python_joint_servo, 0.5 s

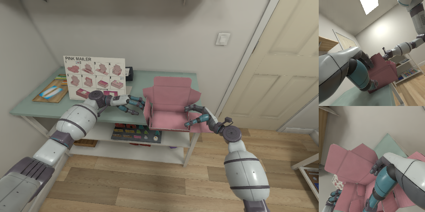R joints 21 17 -5 100 81 -44 31, 682 -101 895, 11 99 -10, 98 -13 -16, 104, tips 13 -30 144, 30 94 155, 9 95 154. L joints 45 35 -24 73 129 -80 -91, 677 179 891, 2 -78 -63, -1 63 -78, 49, tips 21 -23 153, 30 -92 154, 6 -93 155. Torso joints 512. Base. Head 6 47. Camera 170 8 1484, 68 7 -73, 10 -99 0
right.servo_j([0.368, 0.302, -0.079, 1.741, 1.406, -0.770, 0.548])
right.gripper.move(0.104)
right.move_thumb(0.013, -0.030, 0.144)
right.move_index(0.030, 0.094, 0.155)
right.move_middle(0.009, 0.095, 0.154)
left.servo_j([0.789, 0.604, -0.428, 1.271, 2.247, -1.391, -1.589])
left.gripper.move(0.049)
left.move_thumb(0.021, -0.023, 0.153)
left.move_index(0.030, -0.092, 0.154)
left.move_middle(0.006, -0.093, 0.155)
torso.move(0.512)
base.move(0.000, 0.000, 0.000)
head.move(0.101, 0.818)

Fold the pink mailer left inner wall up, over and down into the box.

right.servo_j([0.350, 0.259, -0.054, 1.692, 1.532, -0.748, 0.286])
right.gripper.move(0.103)
right.move_thumb(0.013, -0.031, 0.144)
right.move_middle(0.006, 0.094, 0.154)
left.servo_j([0.794, 0.603, -0.428, 1.269, 2.246, -1.392, -1.588])
left.move_index(0.030, -0.093, 0.154)
left.move_middle(0.007, -0.093, 0.155)
torso.move(0.511)
